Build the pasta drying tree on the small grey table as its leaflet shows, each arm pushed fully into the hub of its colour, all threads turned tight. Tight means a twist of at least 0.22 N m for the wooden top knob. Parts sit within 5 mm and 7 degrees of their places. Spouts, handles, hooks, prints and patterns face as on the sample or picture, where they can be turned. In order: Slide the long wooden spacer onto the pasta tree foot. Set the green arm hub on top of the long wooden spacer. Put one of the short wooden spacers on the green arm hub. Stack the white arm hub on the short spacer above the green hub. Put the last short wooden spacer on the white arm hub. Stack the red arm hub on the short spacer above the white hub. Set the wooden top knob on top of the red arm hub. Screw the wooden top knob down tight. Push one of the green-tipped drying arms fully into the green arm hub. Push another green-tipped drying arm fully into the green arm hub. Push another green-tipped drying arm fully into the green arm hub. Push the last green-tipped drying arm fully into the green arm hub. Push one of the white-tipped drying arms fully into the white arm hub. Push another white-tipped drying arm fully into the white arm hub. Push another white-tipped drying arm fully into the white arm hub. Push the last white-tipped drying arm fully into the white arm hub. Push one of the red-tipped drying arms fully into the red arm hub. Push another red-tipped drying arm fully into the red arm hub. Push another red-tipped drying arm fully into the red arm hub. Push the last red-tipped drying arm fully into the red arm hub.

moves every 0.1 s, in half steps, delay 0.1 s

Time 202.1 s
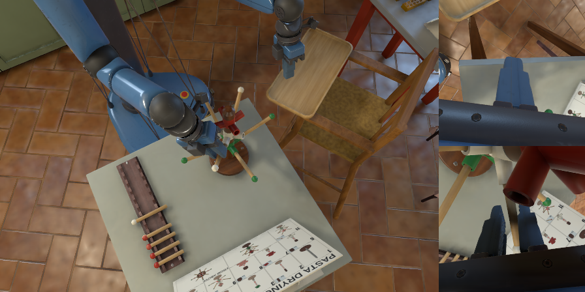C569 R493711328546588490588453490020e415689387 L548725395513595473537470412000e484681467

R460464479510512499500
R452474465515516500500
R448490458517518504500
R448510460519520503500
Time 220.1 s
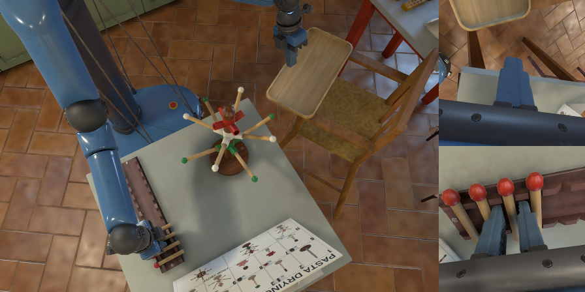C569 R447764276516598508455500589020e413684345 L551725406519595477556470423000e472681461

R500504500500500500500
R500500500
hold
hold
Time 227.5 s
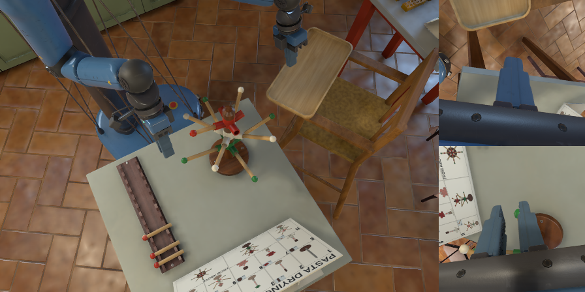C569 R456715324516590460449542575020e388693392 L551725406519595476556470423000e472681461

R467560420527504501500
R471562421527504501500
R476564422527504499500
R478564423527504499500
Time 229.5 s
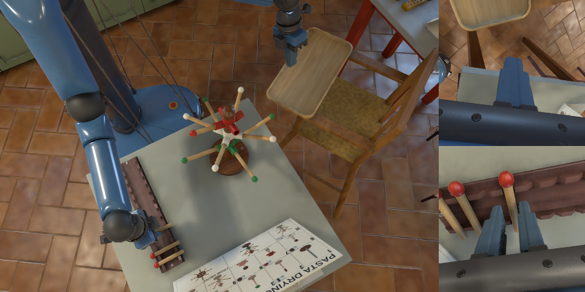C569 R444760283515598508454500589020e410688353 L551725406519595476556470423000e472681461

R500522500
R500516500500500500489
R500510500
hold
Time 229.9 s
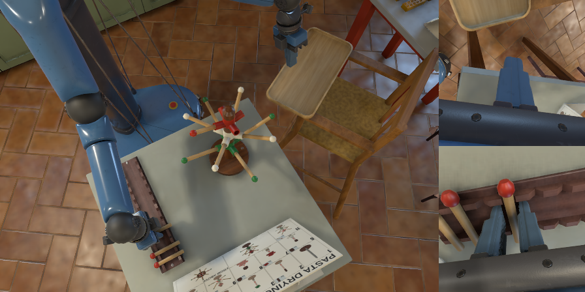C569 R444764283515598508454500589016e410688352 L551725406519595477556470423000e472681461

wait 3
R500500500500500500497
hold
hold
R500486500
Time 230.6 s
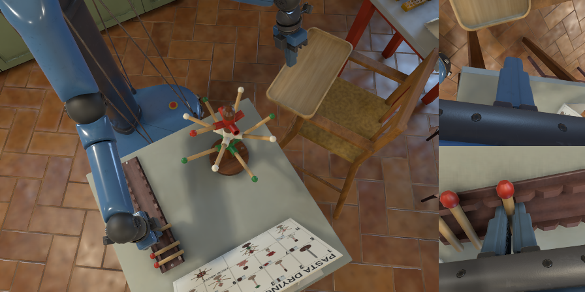C569 R444764283515598508454500589010e410688352 L551725406519595476556470423000e472681461

R500468502500502498500
R505446513500510494500
R513430526504518491500
R520424536509524485500
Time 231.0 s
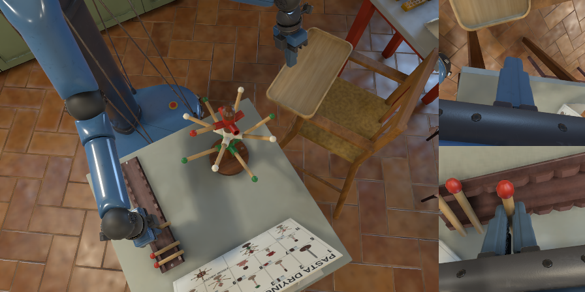C569 R445753286520598508461501592010e408690357 L551725406519595477556470423000e472681461

R524426544510528481500
R524430545512530481500
R526434545513530480500
R526436545516530481500
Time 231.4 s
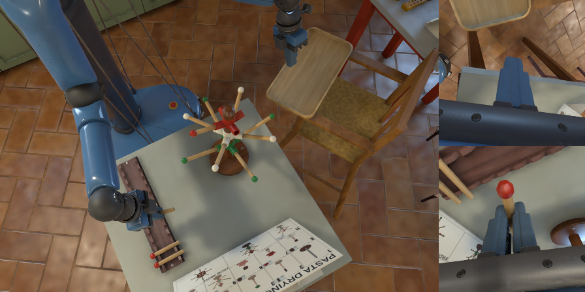C569 R451738295535593509482498598010e405692365 L551725406519595477556470423000e472681461

R526434545518530481500
R526432545520530480500
R524432545520528480500
R524432545520528480500
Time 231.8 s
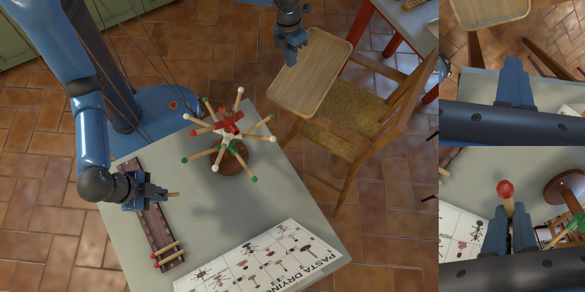C569 R456723305550586511504485599010e403693372 L551725406519595477556470423000e472681461

R523430548520526482500
R523426550520526482500
R523428550522526482500
R521428550524524481500
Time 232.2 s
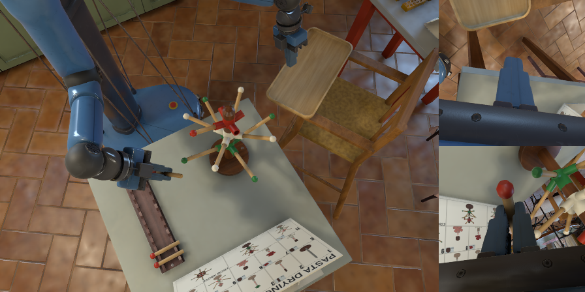C569 R462705317565575512522466591010e401694379 L551725406519595477556470423000e472681461

R521428550525522483500
R523432550527522485500
R522438546530520486500
R523444542532518488500
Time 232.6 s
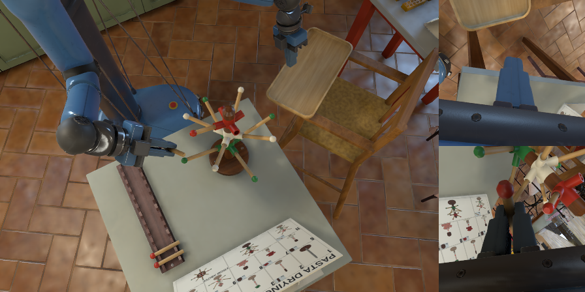C569 R466692326574566514531449580010e400694383 L551725406519595476556470423000e472681461

R524452537535516491500
R525462535536514497500
R525470535535512501500
R526478539536512503500
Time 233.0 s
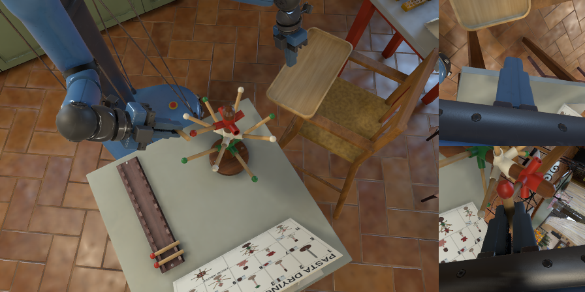C569 R472683335578559522537429560010e400694382 L551725406519595477556470423000e472681461

R527488543535512508500
R529498550533510514500
R530508560532510519500
R530516569530510521500
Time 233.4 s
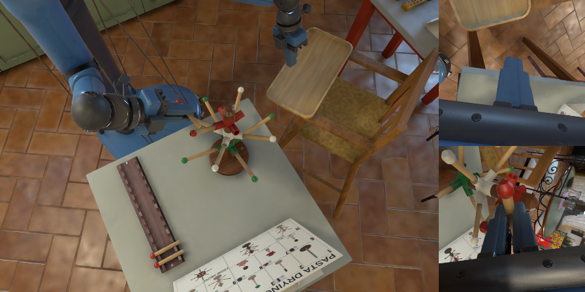C569 R478683346574560530549421536010e400694382 L551725406519595477556470423000e472681461

R529524573527510524500
R529528573523510525500
R530530569519510524500
R527530557514508523500
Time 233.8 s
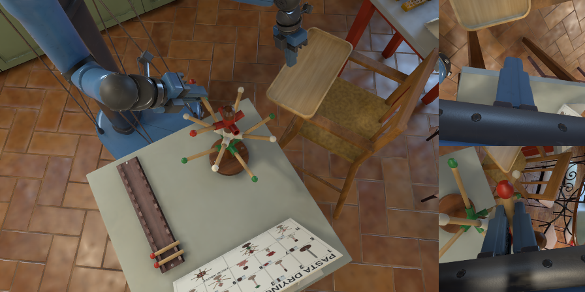C569 R485689362565567536566427518010e398694384 L551725406519595477556470423000e472681461

R523528540511506518500
R519522518507504511500
R515514500506502507500
R507506496
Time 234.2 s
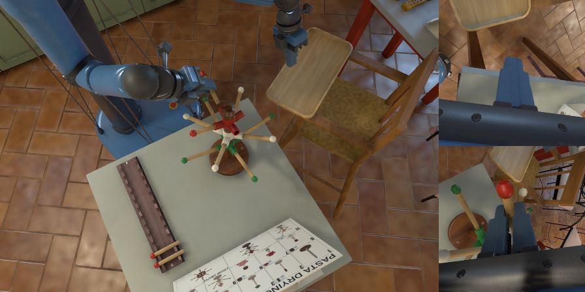C569 R490694367559571539574433511010e399694383 L551725406519595476556470423000e472681461

hold
hold
hold
R501500498500500500495
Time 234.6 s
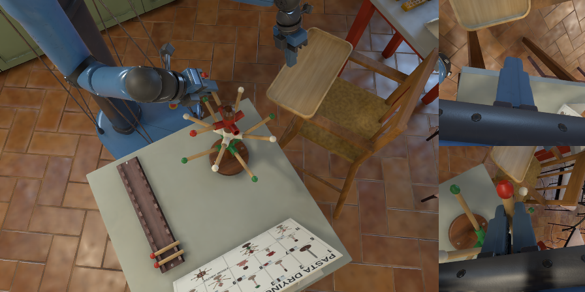C569 R490694367559571539574433511010e400694383 L551725406519595476556470423000e472681461

R504502493
R505506488
R506506484
R508506483
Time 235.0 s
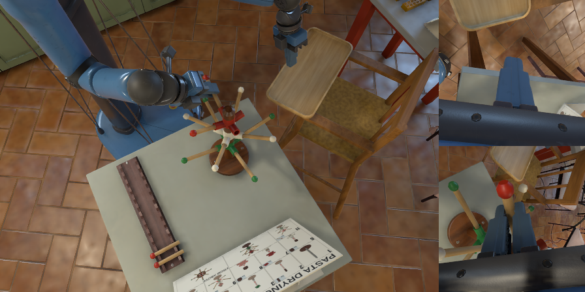C569 R491695364559571539574433511010e401694382 L551725406519595476556470423000e472681461

R510508481
R509508479
R511508479
R511510479498502500500
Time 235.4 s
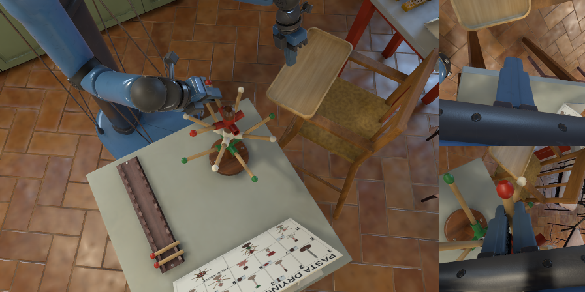C569 R493696361558571540574433511010e403694380 L551725407519595476556470423000e472681461

R511510477
R511508479
R514510474
R515512471
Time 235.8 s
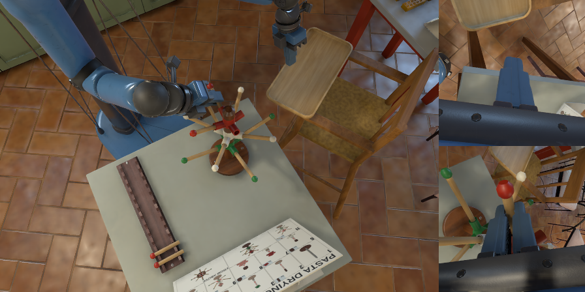C569 R493697360558571540574433512010e405694379 L550724408519595476556469423000e472681461

hold
hold
R509508485498504500510
R503504495
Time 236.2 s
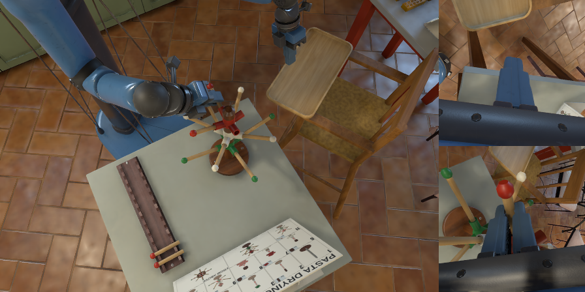C569 R493697360558571540574433512010e405694379 L550725407519595476556469423000e472681461

R501502498
hold
R500500498
R496494499
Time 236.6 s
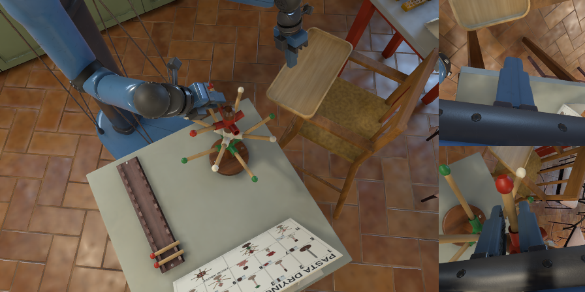C569 R494697359558571539574434511020e404694379 L551725405519595477556470423000e472681461

R488486495
R482478486500502498500
R468466471501508496500
R451458461502514491500
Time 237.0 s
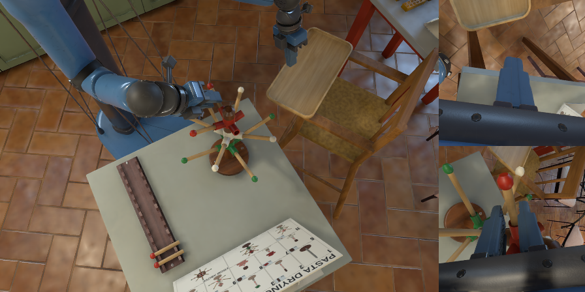C569 R489692356561570537573432509020e404694379 L551725406519595476556470423000e472681461

R438458452503524487500
R433464447505532486500
R437478440506532490500
R447496429509532496500
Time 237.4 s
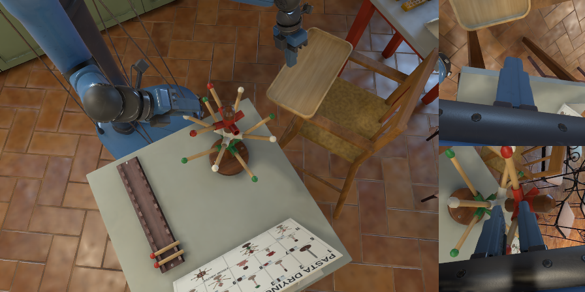C569 R475685344573563525567426492020e399694385 L551725406519595476556470423000e472681461

R456520416512532505500
R464542408514532513500
R472558406517530516500
R477568411517528518500
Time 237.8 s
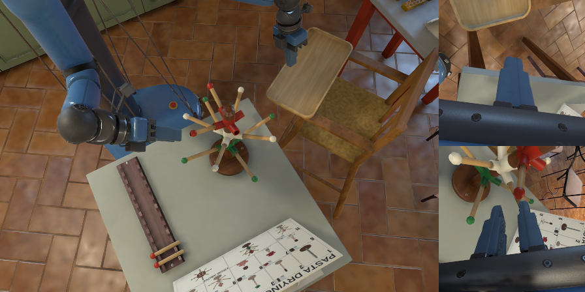C569 R467692325574566515567433469020e400694381 L551725406519595476556470423000e472681461

R481578418518526520500
R483582426520524522500
R482582430521524524500
R482582430519524524500
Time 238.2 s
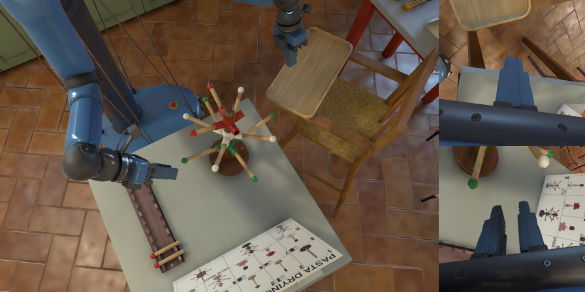C569 R463710308565575513568450447020e403693372 L551725406519595476556470423000e472681461

R482580430517524525500
R480576431517524525500
R478572429517524525500
R476570432517524527500
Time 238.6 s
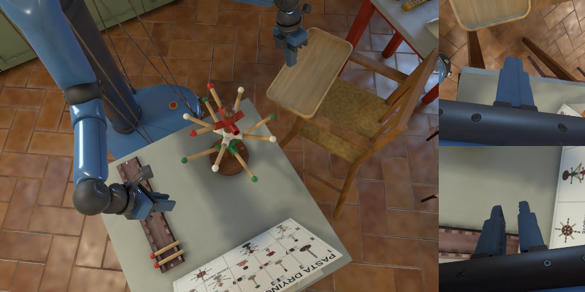C569 R459727293553584513565471430020e406691361 L551725406519595476556470423000e472681461

R476570432515524527500
R478570431513524526500
R479570433510524524500
R480568439510522522500
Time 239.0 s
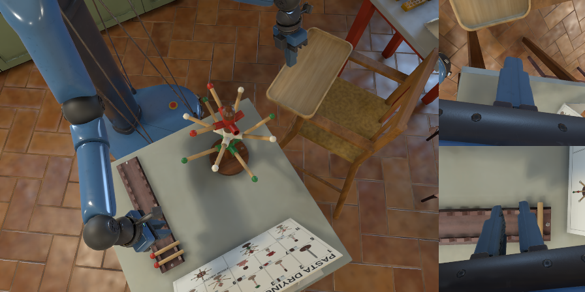C569 R454743278539591515554491417020e410685346 L551725406519595476556470423000e472681461

R484562454506518517500
R488552468503514514500
R494538483
R499524494499502502500
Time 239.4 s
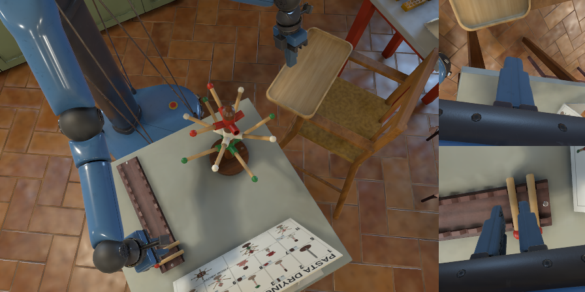C569 R451754270531594516546500411020e412680336 L551725406519595477556470423000e472681461

R500512500
hold
hold
R500510500
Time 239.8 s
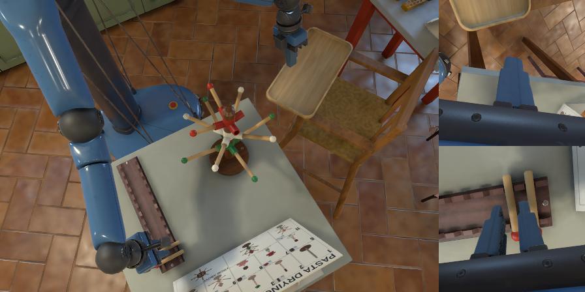C569 R451756270531594515546499411020e412680336 L551725406519595476556470423000e472681461

R500520500
R500526500
R500526500
R500522500
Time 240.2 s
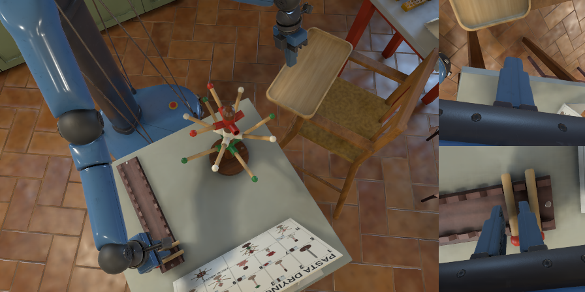C569 R451761270531594515546499411020e413678333 L551725406519595477556470423000e472681461

R500516500500500502489
R500510500
R500504500500502500500
hold
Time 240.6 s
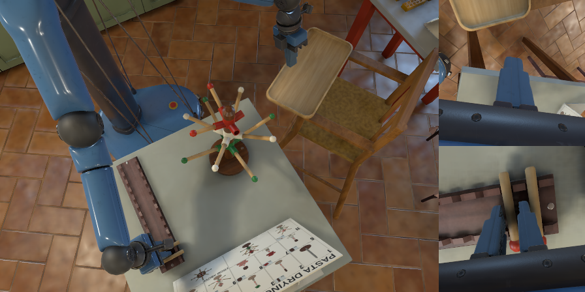C569 R451764270530594515545500411020e414677332 L551725406519595477556470423000e472681461

hold
hold
hold
hold
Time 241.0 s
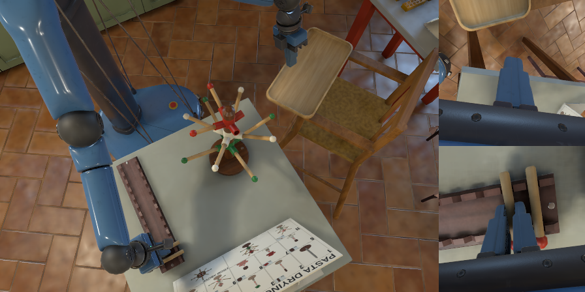C569 R451764270530594515545500411010e414677332 L551725406519595476556470423000e472681461

hold
R500484500
R502468500498498499500
R506452509493490498500
R513440519487484497500
